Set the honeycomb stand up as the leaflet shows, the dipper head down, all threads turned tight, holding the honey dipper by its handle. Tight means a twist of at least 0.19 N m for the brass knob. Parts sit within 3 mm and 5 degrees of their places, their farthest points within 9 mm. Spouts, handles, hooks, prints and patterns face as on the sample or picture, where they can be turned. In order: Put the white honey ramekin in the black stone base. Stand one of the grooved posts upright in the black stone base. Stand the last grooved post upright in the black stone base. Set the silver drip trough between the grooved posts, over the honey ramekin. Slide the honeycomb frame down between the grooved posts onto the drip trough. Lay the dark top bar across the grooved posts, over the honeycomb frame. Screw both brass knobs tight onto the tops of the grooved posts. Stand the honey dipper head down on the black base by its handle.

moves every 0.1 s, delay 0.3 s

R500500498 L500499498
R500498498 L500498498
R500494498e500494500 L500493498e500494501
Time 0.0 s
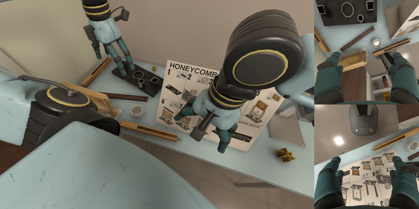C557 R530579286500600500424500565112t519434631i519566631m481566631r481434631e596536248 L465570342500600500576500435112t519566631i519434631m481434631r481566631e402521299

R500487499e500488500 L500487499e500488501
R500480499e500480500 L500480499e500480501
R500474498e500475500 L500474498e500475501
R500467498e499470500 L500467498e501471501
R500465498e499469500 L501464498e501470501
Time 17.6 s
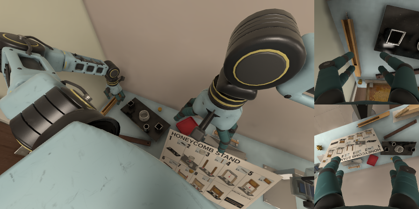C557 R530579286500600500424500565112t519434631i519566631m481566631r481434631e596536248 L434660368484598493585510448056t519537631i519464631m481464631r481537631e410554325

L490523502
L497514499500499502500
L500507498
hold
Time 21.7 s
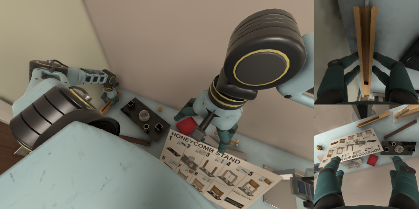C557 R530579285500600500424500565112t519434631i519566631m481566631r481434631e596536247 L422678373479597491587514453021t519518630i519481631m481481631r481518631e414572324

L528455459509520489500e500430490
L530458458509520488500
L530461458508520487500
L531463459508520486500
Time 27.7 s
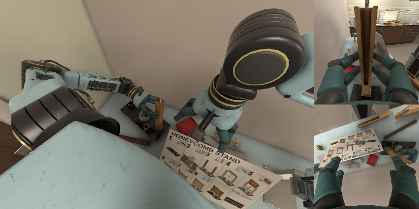C557 R530579286500600500424500565112t519434631i519566631m481566631r481434631e596536248 L502633327579520442440501420021t519518630i519481631m481481631r481518631e412573322

L500520498
L500516498
L500510498
hold
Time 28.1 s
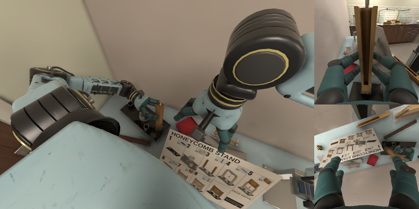C557 R530579286500600500424500565112t519434631i519566631m481566631r481434631e596536248 L502639327579520441440501420021t519518630i519481631m481481631r481518631e414577322

L500502498t499470484r500458470
L500499498
L500498498
hold
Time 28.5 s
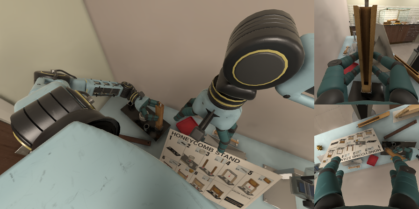C557 R530579286500600500424500565112t519434631i519566631m481566631r481434631e596536249 L502641328579520442440501420021t519518630i519481631m481481631r481518631e415580322

hold
hold
Lt500477489i500535480m500535480r500466480
Lt500492497i500513495m500513495r500487495
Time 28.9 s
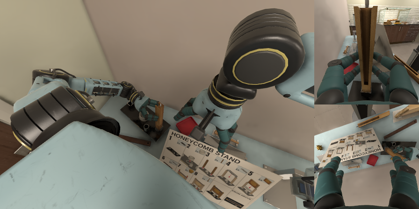C557 R530579286500600500424500565112t519434631i519566631m481566631r481434631e596536248 L502640327579520442440501420021t519518630i519481631m481481631r481518631e414579321

Lt500501500i500499500m500499500r500501500
Lt500503500i500497500m500497500r500503500
Lt500505500i500495500m500496500r500505500
Lt500509500i500491500m500492500r500510500
Lr500508500
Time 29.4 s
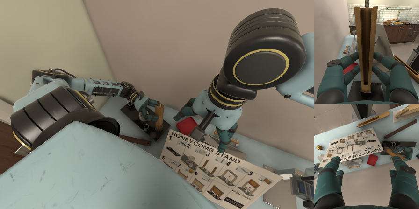C557 R530579286500600500424500565112t519434631i519566631m481566631r481434631e596536248 L502640327579520442440501420025t519520630i519479631m481479631r481520631e414579321

Lt500504501i500496500m500496500
hold
hold
R500502497501497500500t500512500i500488500m500488500r500512500 L494495504
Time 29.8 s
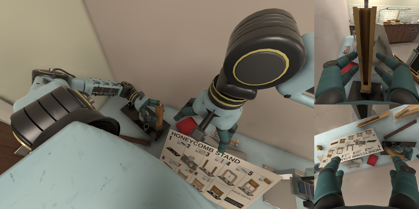C557 R530579286500600500424500565112t519434631i519566631m481566631r481434631e596536248 L502640327579520442440501420042t519529631i519471631m481471631r481529631e414579321

R500504496501493499500 L486491509
R499508495502487499500t500511500i500489500m500489500r500511500 L474482517502503502500
R499511494502482498500t500510499i500490499m500490499r500510499 L466475522504507504500
R499515493503478498500t500511500i500490500m500490500r500510500 L463469521507512508500
R500517492503476498500t500511500i500489500m500489500r500511500 L466466515509515510500
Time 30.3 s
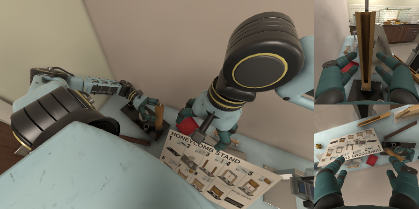C557 R530580285501600501420500560092t519446631i519555632m481555632r481445632e596536248 L498638330578521441440501420041t519529631i519471631m481471631r481529631e413576322

R500518492503476499500t500512500i500489500m500489500r500511500 L471465507511518511500
R501518492503475499500t500511500i500489500m500489500r500511500 L474464501512519512500
R500518492503475499500t500511500i500489500m500489500r500511500 L477464497513519511500
R501519492504475499500t500505500i500489500m500489500r500511500 L479464494513519511500
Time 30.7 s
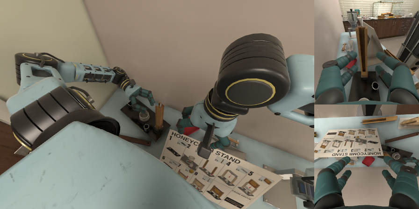C557 R530585284502600504409500541070t519458631i519544631m481544631r481456631e597538248 L488630335569531435431501428041t519529631i519471631m481471631r481529631e412567324

R501519492504475500500t500504500i500495500m500495500r500505500 L480464492514519510500
R500520492504475500500i500499499m500499499r500501499 L481464491514519509500
R501519491504475500500t500509499i500489498m500489498r500511498 L482464490515520508500
R501520491504475500500t500501500i500498500m500498500r500502500 L482465489515520507500
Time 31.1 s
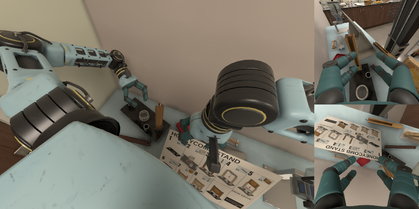C557 R530591282501600508401500515047t519469631i519532632m481532632r481468632e598542247 L480619335550549428417501444041t519529631i519471631m481471631r481529631e410553325

R501520491504475500500e507509492 L482464489515520507500
R500520492504475501500 L482464488515519506500
R500520492504475501500 L482465488516519505500
R500521491504476501500 L482465488516519504500
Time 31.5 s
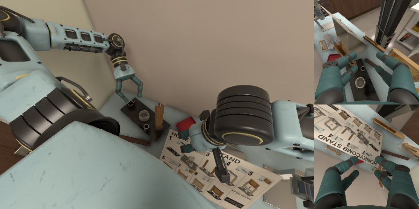C557 R530598280498599513401500483039t519472631i519528631m481528631r481472631e602548244 L473607332527566430406501465041t519529631i519471631m481471631r481529631e410535322

R501521490503476502500 L482465488517519503500
R501521491503475502500 L482464488516519502500
R500521491503475502500 L481465488517519502500
R500521491504475502500 L481465488516519501500
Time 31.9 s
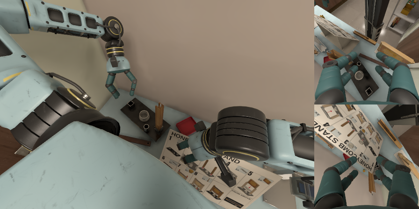C557 R530605278493599515410500457042t519471631i519529631m481529631r481471631e605552240 L467596329510579440401501486041t519529631i519471631m481471631r481529631e410521314

R499522490504475503500 L481465488516519500500
R499522489503475503500 L481465488516519499500e485495456
R498523489503475503500 L481466488516519498500e480508457
R498523488503475503500 L481466488516519497500e476519459
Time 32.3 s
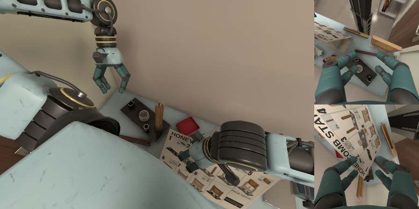C557 R530611276487598516423500437042t519471631i519529631m481529631r481471631e607555237 L461587327499588453400501504041t519529631i519471631m481471631r481529631e409514305

R497524487503476503500 L480467488516519496500e475526461
R496525487503476504500 L481467489516519496500e478527462
R495527486502476504500 L481467489515519495500e479532466
R494530484502475504500 L481468490515518494500e482536471
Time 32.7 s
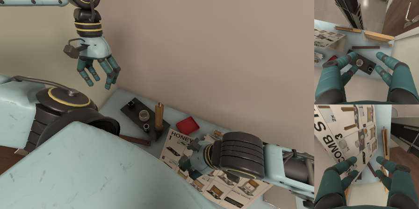C557 R529618273479597514443500418042t519471631i519529631m481529631r481471631e609559233 L455575324493596472403501525041t519529631i519471631m481471631r481529631e403514290

R493534481502475505500 L483472491513516494500e485534476
R490539478502476505500 L485476492511514495500
R487547475501479506500 L489482494508511496500
R484554471501484506500 L493488495505507497500
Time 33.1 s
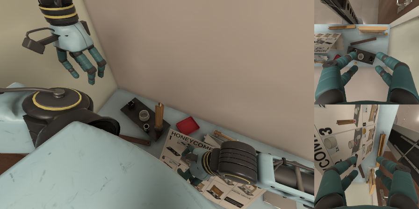C557 R527628269472595510468500405042t519471631i519529631m481529631r481471631e610563230 L449565322496599490411500545041t519529631i519471631m481471631r481529631e396524278

R482559469501493505500 L496493497
R482561468501501504500 L498497498501502499500
R482562469501510504500
R483559471501516503500 L500499498
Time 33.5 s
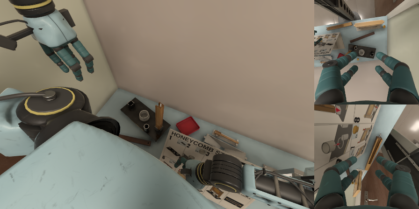C557 R523643261464593504489500401042t519471631i519529631m481529631r481471631e610571227 L446560321500600500416500555041t519529631i519471631m481471631r481529631e394531273

R486551476501518502500
R490540482501517501500
R495527489501514501500
R498517494500510500500
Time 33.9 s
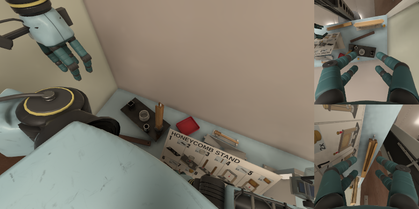C557 R517663252461592508479500402042t519471631i519529631m481529631r481471631e606585221 L445559321500600500417500556041t519529631i519471631m481471631r481529631e393532272

R499508497500506500500
R500504499
hold
hold
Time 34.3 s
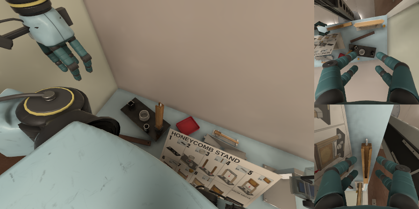C557 R515671249462591514465500406042t519471631i519529631m481529631r481471631e602593214 L445559321500600500417500556041t519529631i519471631m481471631r481529631e393532272

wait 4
R501499498
hold
hold
R500500499
hold
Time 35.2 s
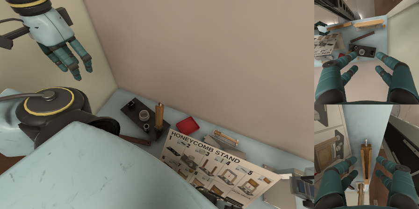C557 R515672249462591515464500407042t519471631i519529631m481529631r481471631e602594213 L445559321500600500417500556041t519529631i519471631m481471631r481529631e393532272

hold
R501507500
R501515500
R501522499
R501525499
R501523499
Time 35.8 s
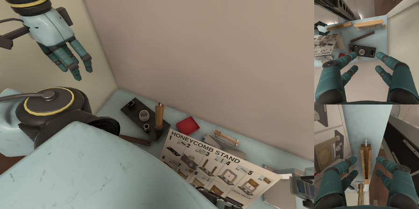C557 R515672249462591515464500407042t519471631i519529631m481529631r481471631e602594213 L445559321500600500417500556041t519529631i519471631m481471631r481529631e393532272

R501518499
R500511499
hold
hold
